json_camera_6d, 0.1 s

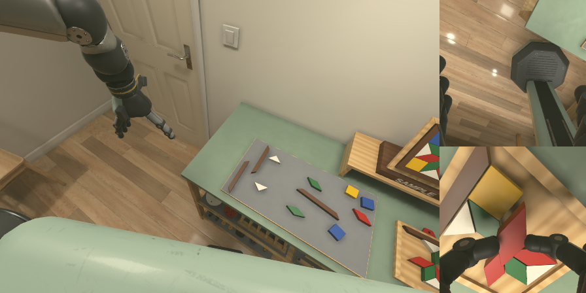R 748 383 565, 0 57 82, 22 80 -56, 22, tips 0 -22 129, 23 84 143, 0 19 131, -23 83 143. L -219 -45 534, 0 58 82, 99 14 -10, 126, tips 0 76 145, 23 -74 147, 0 -74 147, -23 -74 147. Base. Camera 731, 0 -58 -82
{"right": {"position": [0.748, 0.383, 0.565], "rotation": [0.975, -0.181, 0.126, 0.221, 0.799, -0.560], "gripper": 0.022, "thumb": [0.000, -0.022, 0.129], "index": [0.023, 0.084, 0.143], "middle": [0.000, 0.019, 0.131], "ring": [-0.023, 0.083, 0.143]}, "left": {"position": [-0.219, -0.045, 0.534], "rotation": [0.172, -0.803, 0.570, 0.985, 0.140, -0.100], "gripper": 0.126, "thumb": [0.000, 0.076, 0.145], "index": [0.023, -0.074, 0.147], "middle": [0.000, -0.074, 0.147], "ring": [-0.023, -0.074, 0.147]}, "base": [0.000, 0.000, 0.000]}

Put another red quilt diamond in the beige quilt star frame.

{"right": {"position": [0.751, 0.385, 0.564], "rotation": [0.976, -0.184, 0.119, 0.219, 0.798, -0.562], "gripper": 0.008, "thumb": [0.000, -0.019, 0.128], "index": [0.023, 0.084, 0.143], "middle": [0.000, 0.014, 0.129], "ring": [-0.023, 0.083, 0.143]}, "left": {"position": [-0.219, -0.045, 0.534], "rotation": [0.172, -0.804, 0.569, 0.985, 0.139, -0.101], "gripper": 0.126, "thumb": [0.000, 0.076, 0.145], "index": [0.023, -0.074, 0.147], "middle": [0.000, -0.074, 0.147], "ring": [-0.023, -0.074, 0.147]}, "base": [0.000, 0.000, 0.000]}
